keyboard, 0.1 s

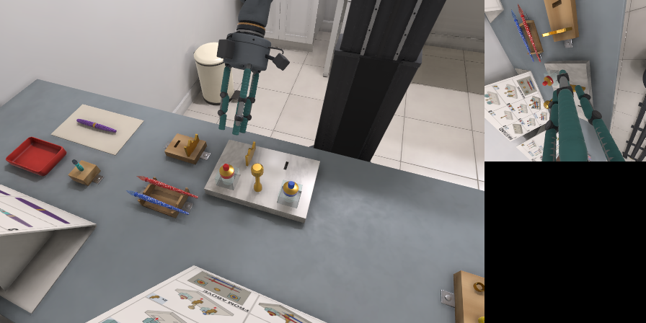R -50 475 462, -23 76 -61, -24 57 79, 44. Camera 571, -5 80 60, 100 6 0

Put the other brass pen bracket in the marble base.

> a20 w6 x1
